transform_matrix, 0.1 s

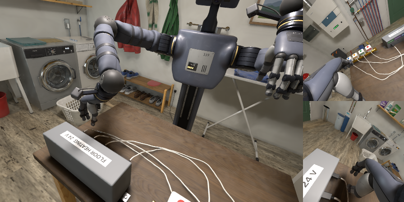R 564 -332 88, 8 -4 -100, -30 -95 2, 32, tips 15 23 124, 24 70 125, 6 70 125, -10 40 66, -22 39 59. L 455 196 340, 0 0 -100, -100 0 0, 96, tips 15 12 123, 21 -106 124, 4 -106 125, -13 -107 122, -28 -104 102. Base. Camera 910 25 459, -83 -26 -50, -36 93 11
right matrix: 0.951 -0.299 0.084 0.564 -0.297 -0.954 -0.042 -0.332 0.092 0.015 -0.996 0.088; gripper: 0.032; thumb: 0.015 0.023 0.124; index: 0.024 0.070 0.125; middle: 0.006 0.070 0.125; ring: -0.010 0.040 0.066; little: -0.022 0.039 0.059
left matrix: -0.002 -1.000 -0.002 0.455 -1.000 0.002 -0.001 0.196 0.001 0.002 -1.000 0.340; gripper: 0.096; thumb: 0.015 0.012 0.123; index: 0.021 -0.106 0.124; middle: 0.004 -0.106 0.125; ring: -0.013 -0.107 0.122; little: -0.028 -0.104 0.102
base: 0.000 0.000 0.000

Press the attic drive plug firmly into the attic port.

right matrix: 0.966 -0.240 0.098 0.532 -0.238 -0.971 -0.034 -0.294 0.103 0.010 -0.995 0.104; gripper: 0.040; thumb: 0.015 0.020 0.124; index: 0.024 0.075 0.125; middle: 0.006 0.074 0.125; little: -0.021 0.040 0.058
left matrix: -0.002 -1.000 -0.001 0.455 -1.000 0.002 -0.001 0.196 0.001 0.001 -1.000 0.340
